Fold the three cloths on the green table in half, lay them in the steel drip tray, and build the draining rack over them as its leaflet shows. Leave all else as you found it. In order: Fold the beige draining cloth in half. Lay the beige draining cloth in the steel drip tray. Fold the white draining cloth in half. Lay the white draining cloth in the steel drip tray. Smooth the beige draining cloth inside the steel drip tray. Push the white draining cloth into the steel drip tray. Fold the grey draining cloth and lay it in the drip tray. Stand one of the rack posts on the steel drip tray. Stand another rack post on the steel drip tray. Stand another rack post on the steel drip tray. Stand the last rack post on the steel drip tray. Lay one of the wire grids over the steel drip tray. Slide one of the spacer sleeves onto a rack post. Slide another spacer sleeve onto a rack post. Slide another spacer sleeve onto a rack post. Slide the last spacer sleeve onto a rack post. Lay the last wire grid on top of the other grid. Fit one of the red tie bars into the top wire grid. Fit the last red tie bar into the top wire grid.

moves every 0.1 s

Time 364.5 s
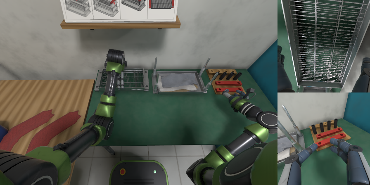C555 R635643352532542585594500465033t500475645i512524646m488524646e570657254 L475658395500600500500500600126t500603627i512399629m488399629e459640301 E500555

hold
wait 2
L499500499500499499500
L499502499
L499505500
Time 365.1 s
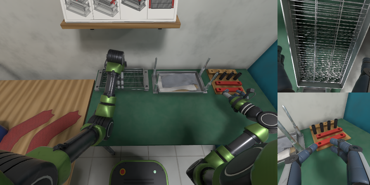C555 R635643352532542585594500465033t500475645i512524646m488524646e570657254 L475658395500600500499500600126t500603627i512399629m488399629e459640301 E500555

L500506500
L500506500
L499506499
L499506499
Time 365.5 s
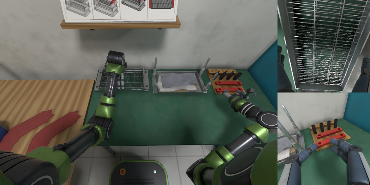C555 R635643352532542585594500465033t500475645i512524646m488524646e570657254 L475660395501600500499500600126t500603627i512399629m488399629e459640300 E500555

L499505499
hold
hold
hold
L499500499t500495503i500505503m500505503
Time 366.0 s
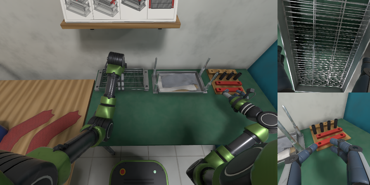C555 R635643352532542585594500465033t500475645i512524646m488524646e570657254 L475662395501600500499500600126t500603627i512399629m488399629e458641300 E500555

L499501499t500487509i500513508m500513508
Li500513508m500513508
L499501499t500499500i500503502m500501500
Lt500497503m500502502
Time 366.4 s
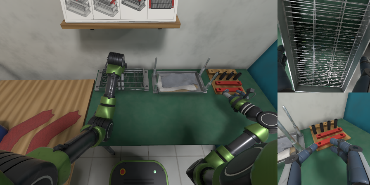C555 R635643352532542585594500465033t500475645i512524646m488524646e570657254 L475662395501600500499500600126t500598630i512404632m488404632e458641300 E500555

hold
Lt500496503
hold
L499502499
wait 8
L499501499
hold
L499500499
L499499499
L499498499
hold
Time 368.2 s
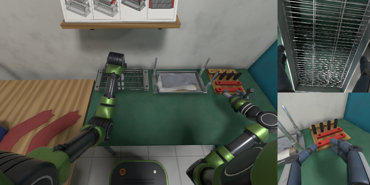C555 R635643352532542585594500465033t500475645i512524646m488524646e570657254 L475662395501600500499500600126t500598630i512404632m488403632e458641300 E500555

L499497499i500504503m500504503
L499496499
L499495499
L500496499
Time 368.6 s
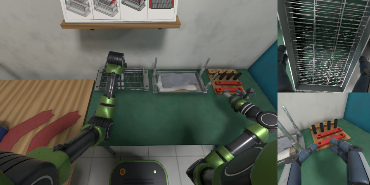C555 R635643352532542585594500465033t500475645i512524646m488524646e570657254 L475661395501600500499500600126t500597631i512405634m488405634e458640300 E500555

L500496499i500502501
hold
hold
L499498499i500502501m500502501
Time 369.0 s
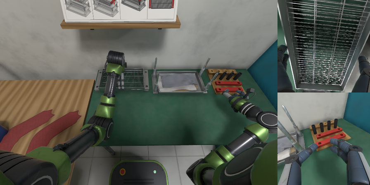C555 R635643352532542585594500465033t500475645i512524646m488524646e570657254 L475660395501600500499500600126t500596632i512406634m488406634e459640301 E500555

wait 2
Lt500498501i500502501m500502501
hold
L499500500
Lt500497502i500503502m500503501
hold
Li500504502m500504502
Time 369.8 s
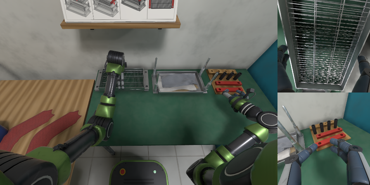C555 R635643352532542585594500465033t500475645i512524646m488524646e570657254 L475660395501600500499500600126t500595632i512407634m488407634e459640301 E500555

Lt500497502i500504503
Li500505503m500504503
Lt500498501i500502501m500502501
Lt500501500i500500499m500500499
Lt500502499i500498499m500498499
L499499499t500504498i500496498m500496498
Lt500504497i500494497m500494497
Lt500506495i500493495m500492495
Lt500505496
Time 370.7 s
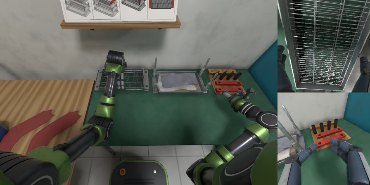C555 R635643352532542585594500465033t500475645i512524646m488524646e570657254 L475660395501600500499500600126t500600629i512401631m488401631e459640301 E500555

Lm500497498
hold
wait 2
L500496499
L500492499
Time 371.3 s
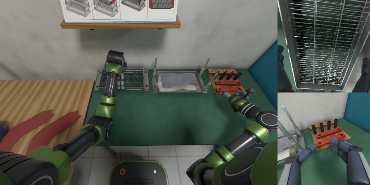C555 R635643352532542585594500465033t500475645i512524646m488524646e570657254 L475659395501600500499500600126t500603627i512401631m488398629e459640301 E500555

L499488499
L499485499
L499483499
L499483499
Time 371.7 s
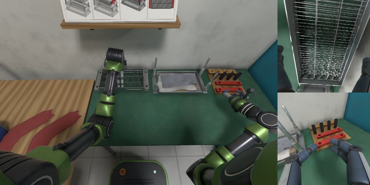C555 R635643352532542585594500465033t500475645i512524646m488524646e570657254 L475655395501600500499500600126t500603627i512401631m488398629e459639302 E500555

L499485499
L499488499
hold
hold
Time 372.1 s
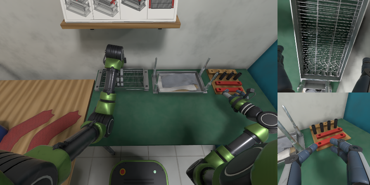C555 R635643352532542585594500465033t500475645i512524646m488524646e570657254 L475651395501600500499500600126t500603627i512401631m488398629e459638304 E500555

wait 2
Lt500499501i500498499m500501501
Lt500492506i500504504m500508506
Lt500482513i500515511m500518513
Lt500476516i500524515m500525515
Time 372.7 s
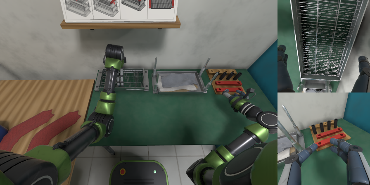C555 R635643352532542585594500465033t500475645i512524646m488524646e570657254 L475651395501600500499500600126t500592635i512408637m488408637e459638304 E500555

Lt500479514i500522513m500522513
Lt500487508
hold
hold
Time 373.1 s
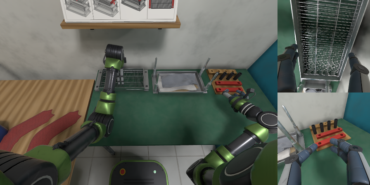C555 R635643352532542585594500465033t500475645i512524646m488524646e570657254 L475651395501600500499500600126t500576646i512426647m488426647e459638304 E500555

hold
L500499498t500491500i500509500m500509500
L500499496501500500500t500487500i500512500m500512500
L499498494502500500500i500511500m500511500
L499498492503500500500t500490499i500510499m500510499
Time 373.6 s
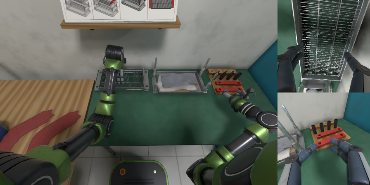C555 R635643352532542585594500465033t500475645i512524646m488524646e570657254 L475651394500600501499499600108t500563646i512438647m488438647e459638303 E500555

L499498491503500500500t500489500i500511500m500511500
L499498491503500500500t500489500i500511500m500511500
L499498490503500500500t500488500i500512500m500512500
L500498490504500500500t500489500i500511500m500511500
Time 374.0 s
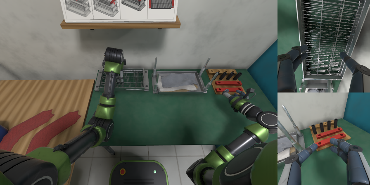C555 R635643352532542585594500465033t500475645i512524646m488524646e570657254 L475650391500600505499495600081t500550646i512451647m488451647e459641300 E500555

L500498489504501500500t500489500i500511500m500511500
L500499489504501500500t500488500i500512500m500512500
L499498489504500500500t500488500i500512500m500512500
L499499488504500500500t500488500i500512500m500512500
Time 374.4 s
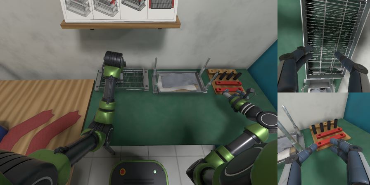C555 R635643352532542585594500465033t500475645i512524646m488524646e570657254 L475650388500600510500490600054t500536646i512465647m488465647e459644295 E500555

L499499488505500500500t500488500i500512500m500512500
L499499488505500500500t500488500i500512500m500512500
L499499488505500500500t500487500i500513500m500513500
L499499488505500500500t500497499i500502499m500502499
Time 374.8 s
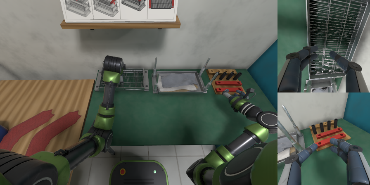C555 R635643352532542585594500465033t500475645i512524646m488524646e570657254 L475649384500599516500484599026t500522646i512478647m488479647e458647290 E500555

L499499488505500500500t500490497i500508498m500508498
L499500488505500500500t500498500i500503500m500502500
L500500489505500500500t500490497i500508498m500508498
L500500489505500500500t500500501i500501501m500501501
